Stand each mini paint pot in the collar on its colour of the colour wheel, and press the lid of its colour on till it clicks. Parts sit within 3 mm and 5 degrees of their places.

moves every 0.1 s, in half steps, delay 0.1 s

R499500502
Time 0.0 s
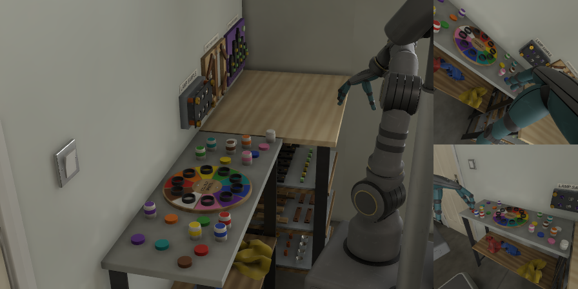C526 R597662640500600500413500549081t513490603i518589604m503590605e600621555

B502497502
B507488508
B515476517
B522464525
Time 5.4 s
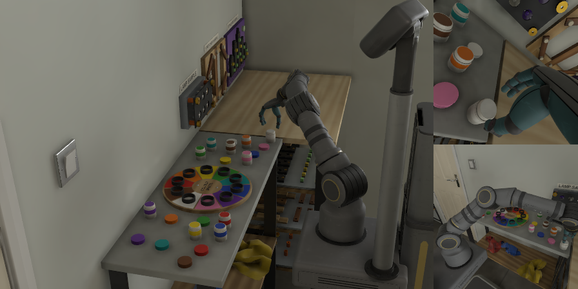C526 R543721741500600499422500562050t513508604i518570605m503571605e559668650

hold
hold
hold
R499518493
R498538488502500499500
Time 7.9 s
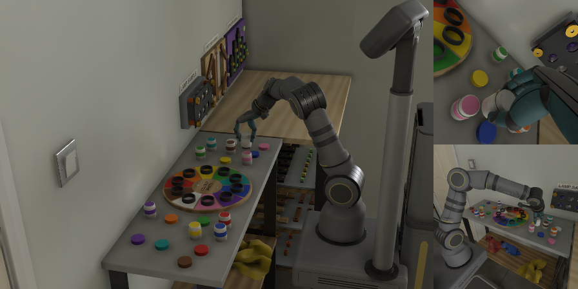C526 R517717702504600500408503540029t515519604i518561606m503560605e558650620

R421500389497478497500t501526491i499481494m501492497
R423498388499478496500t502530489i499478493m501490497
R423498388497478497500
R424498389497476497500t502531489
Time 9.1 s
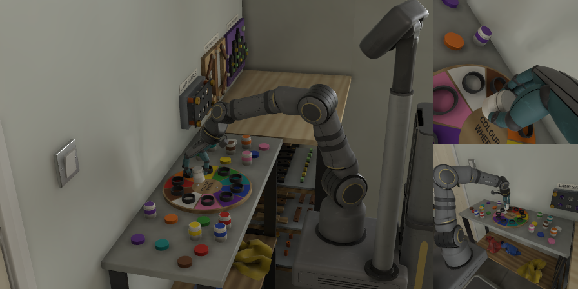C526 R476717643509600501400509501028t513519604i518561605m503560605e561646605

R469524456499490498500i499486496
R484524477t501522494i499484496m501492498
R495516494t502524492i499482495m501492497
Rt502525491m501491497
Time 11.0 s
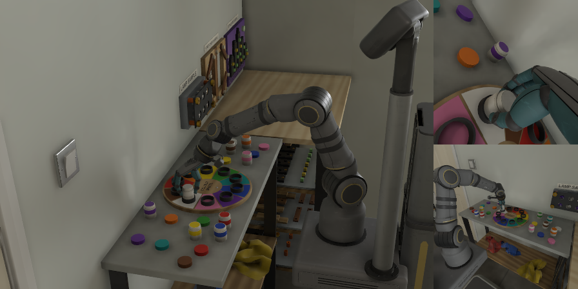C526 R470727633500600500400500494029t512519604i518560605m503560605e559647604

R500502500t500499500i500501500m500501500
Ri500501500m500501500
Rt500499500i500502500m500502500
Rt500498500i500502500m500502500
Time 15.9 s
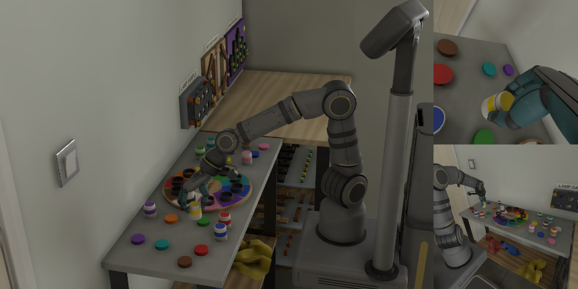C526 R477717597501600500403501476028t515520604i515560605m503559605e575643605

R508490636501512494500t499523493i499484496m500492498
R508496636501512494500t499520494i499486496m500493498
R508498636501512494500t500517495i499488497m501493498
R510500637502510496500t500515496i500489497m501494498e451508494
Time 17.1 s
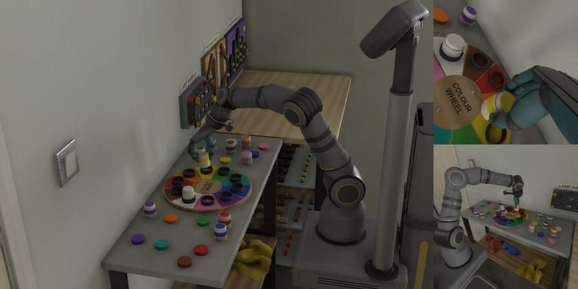C526 R482715668509600500401509495028t512519604i517559605m503559605e551651612

R503534547t503528491i500482495m500490497
R502530524t502525492i500484495m500491497
R501518507t502523493i499485496m500492497
R501508502t502521494i499486497
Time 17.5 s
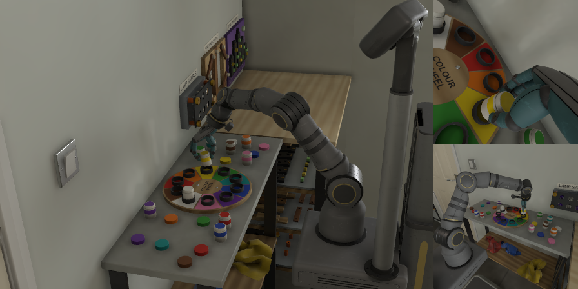C526 R483721679511599499401511499028t513519604i519559605m503559605e545656618

Ri499487497m501493498
Rt502520495
hold
R500500500t502522494i498485496
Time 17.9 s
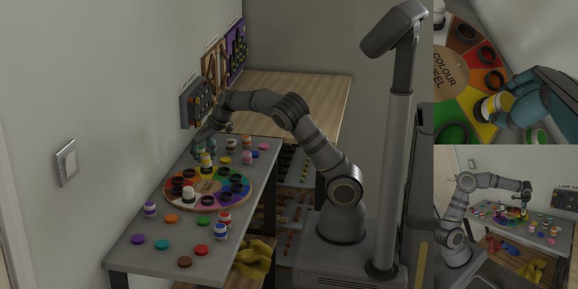C526 R483722679510599500401510499029t513518604i519560606m503560605e545656618

R500504500501500502500
R502510499501500504500t503523493m500492497
R502512499499500508500t503524492i499484495m500491497
R503512500499500514500t503525492
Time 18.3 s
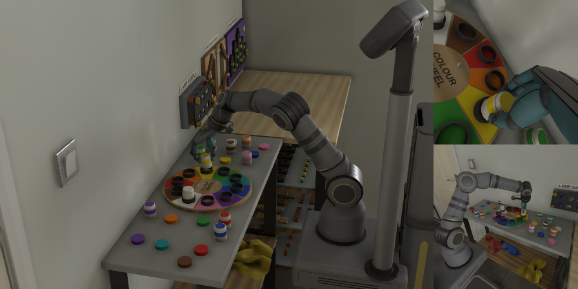C526 R483723679510600500400510499029t513518604i517560605m503560605e545656618

R506514501498500517500t502526492i500483495
R506516501500500516500t502526491m501491497
R506514501500500510500i500482495
R503512500499500506500t502520494i499487496m501493498
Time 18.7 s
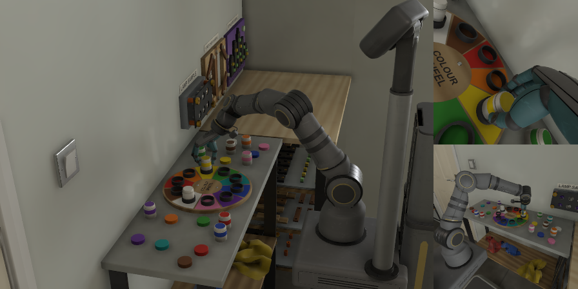C526 R483725679501600499400501499028t513518604i518560605m503559605e548655619

Rt500507499i499495499m500498499
R500502500t500499500i499500500m499500500
Rt500499500i500501500m499501500
Rt500499500i500502500m500502500
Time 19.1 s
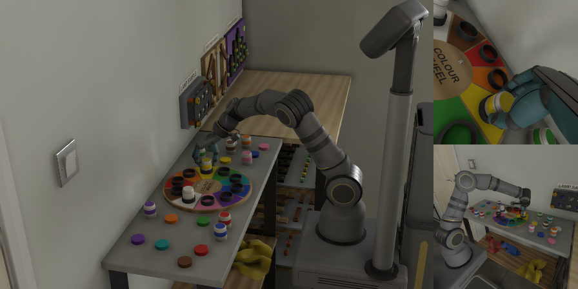C526 R484727679498600499400498499031t513517605i518560605m503560605e548655619

Rt500498500i500502500m500503500
Rt500494500i500506500m500506500
Rt500492500i500508500m500508500
Rt500494500i500506500m501506500
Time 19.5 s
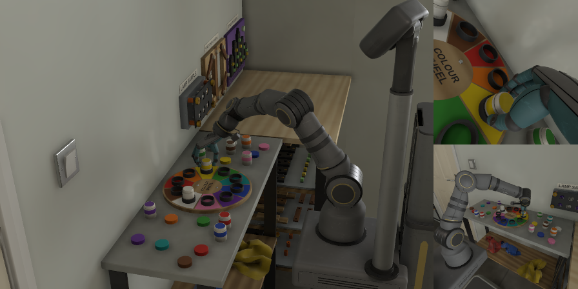C526 R484727679498600499400498499036t513514605i518563606m503564605e548655619

hold
R500496500e495502494
R500478500
R501460504500502500500t500499500i500501500m500501500
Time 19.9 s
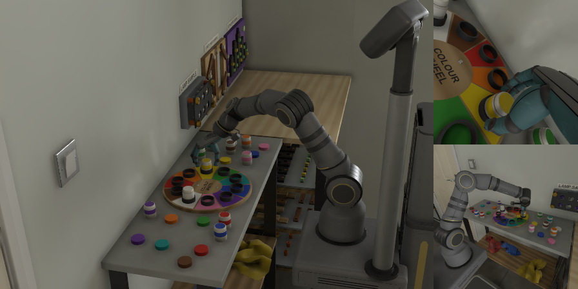C526 R484727679498600499400498499048t513509605i518569606m503569605e548655619

R514452530500508500500
R529456557502516499500
R542470582502524499500
R551484596500530497500
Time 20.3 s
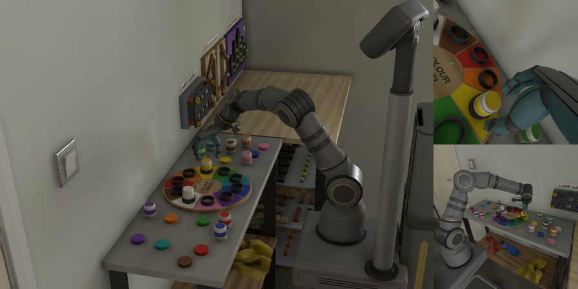C526 R486720683498600500400498503049t513508605i518570606m503570605e549654619

R553494602499532498500
R554500603500532500500
R553502602500530500500
R551504596502530499500e489530546
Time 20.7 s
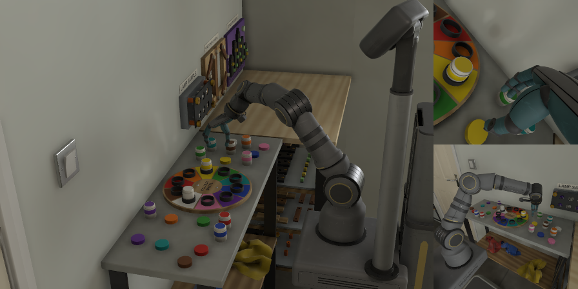C526 R495718700499600499402499521050t513508605i518570606m503570605e548657626

R543508584502526499500e489530540
R536512566502520499500
R523516543502514499500
R513516525
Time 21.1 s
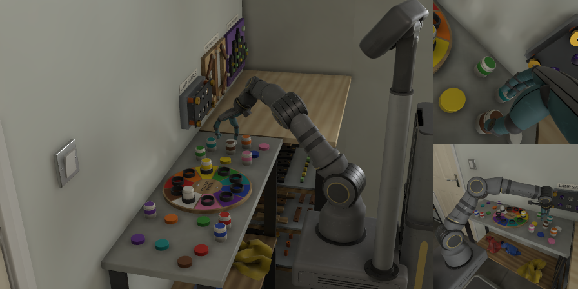C526 R503719716500600500407500537050t513508605i518570606m503570605e546662633

hold
hold
hold
hold
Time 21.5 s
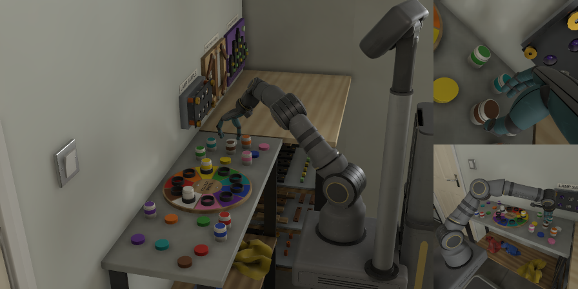C526 R504721719500600500408500540050t513508605i518570606m503570605e546664635

hold
hold
R499500498
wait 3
R502520499
R503538497
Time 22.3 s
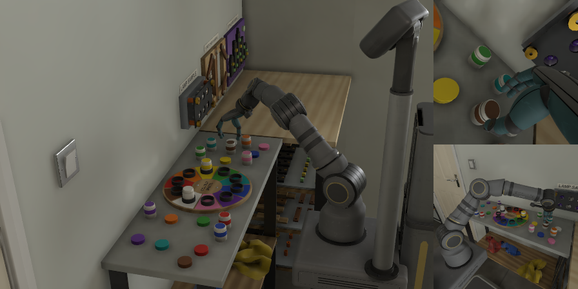C526 R504721719500600500408500540050t513508605i518570606m503570605e546663635

R503550497
R503546497498500501500t500503500i500498500m500497500
R502532499t500508500i500492500m500492500
R501518502t500512500i500489500m500488500
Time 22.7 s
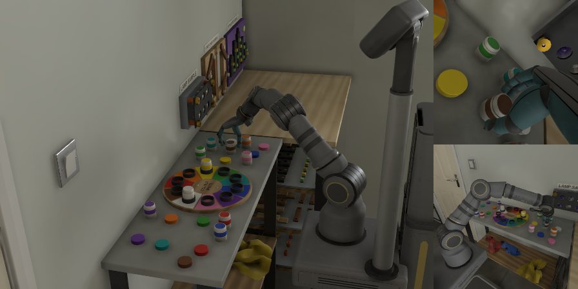C526 R505729718500600500408500540047t513509605i518569606m503569605e546664636

R500508500t500511500i500489500m500489500
R500502500t500510498i499493498m500497499
R500488500t502523493i499486496m500493497
R499472498t504537484i499477491m500488495
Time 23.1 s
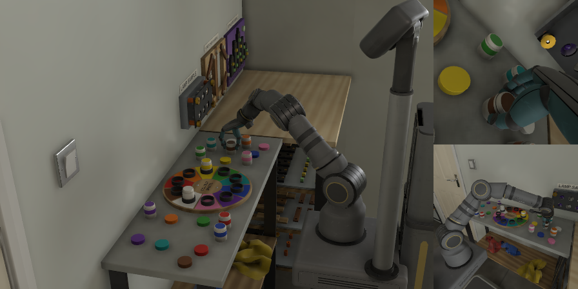C526 R505731718500600500408500540031t513517605i518560605m503561605e546665636

R492448491t504538482i499475490m501486495
R485432476501498502500t504538482i499473490m501484495
R469428450501492502500t503535484i499474490m501485495e506470456
R456436425501488502500t502528489i501479493m501487496
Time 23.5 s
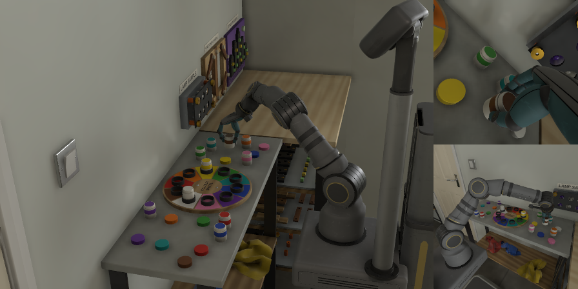C526 R503722716499600500408499539028t513520604i516560605m503561605e547662634

R442456405500486503500t501522493i502484496m501490497
R437474396501486504500t500521494m501491498
R435488393501484504500i500486497
R436494392501484504500t501521494
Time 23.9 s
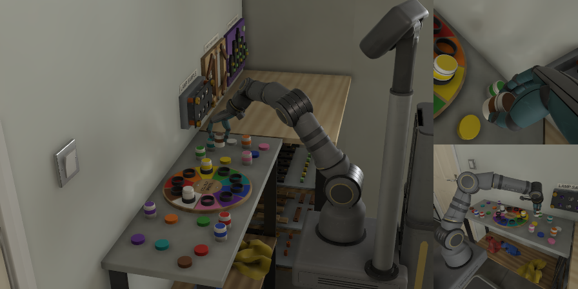C526 R494714699497600501405497531029t513518604i518559605m503560605e549656624

R436498392499484506500t501518495i499489497m501493497
R436500392499484506500t501514497i499492498m501494498e516482453
R434500391501484504500t502517496i499490498m500493498
R434500391500484503500m500493498
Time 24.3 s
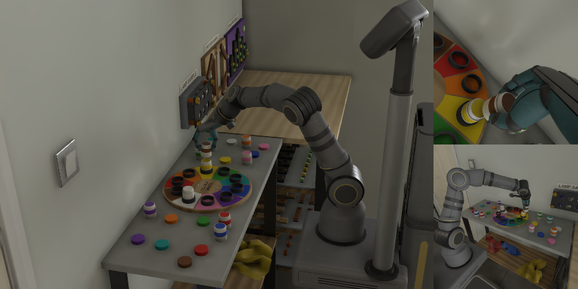C526 R482714680494600501403494522029t512518604i518559605m504560605e553651614

R434500391500484503500t502520495i499489497
R435502393501484504500m501492498
R436508394499484506500
R441516401499484506500i499488497
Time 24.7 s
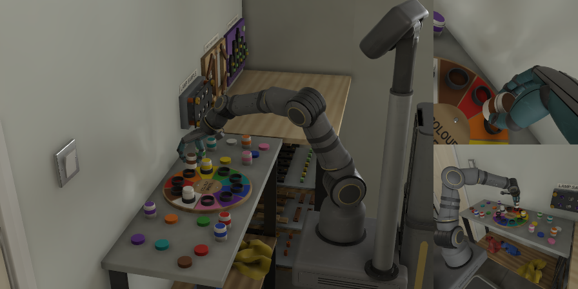C526 R470714661492600501401492512029t512518604i518559605m503560605e554649608

R450526417500488503500
R463532437500490503500
R478534464
R490528485
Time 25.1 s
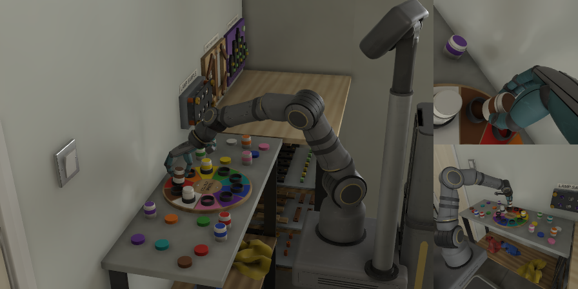C526 R462719647490599500401490505029t512518604i518559605m504560605e553650605

R497518497
hold
hold
hold
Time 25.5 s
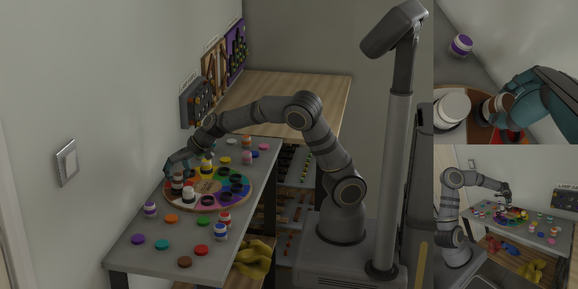C526 R461722645489599500401489504029t512518604i518559605m504560605e552650605

R499506498503500500500
R499512496
R499516496502500496500
R497514500501500492500
R496514501501500486500
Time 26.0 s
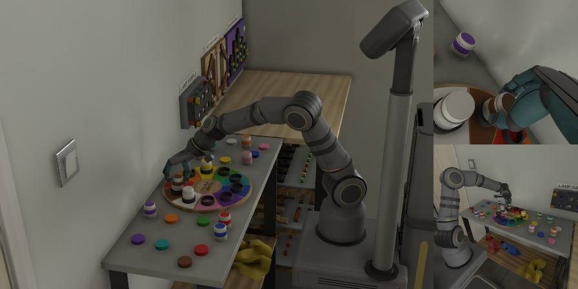C526 R461724645490599501401490504029t512518604i518559605m504560605e552651605

R493516501500500484500t503521494m500492497
R496514501t503520495
R498510501498500494500t502515497i500491498m500494498e484510493
Rt500505499i500497499m500498499
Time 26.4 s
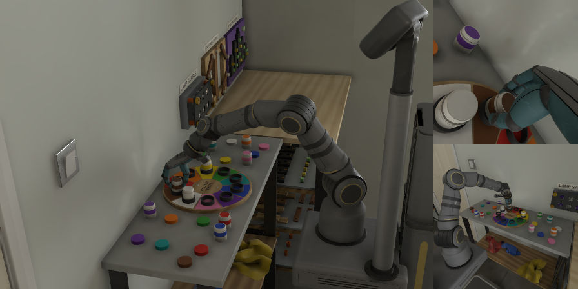C526 R460727645498600501400498504029t513518604i518559605m503560605e548653604

Rt499500500i500501500m500501500
Rt499499500i500501500m500502500
Rt500498500i500502500m501502500
Rt500498500i500502500m501502500
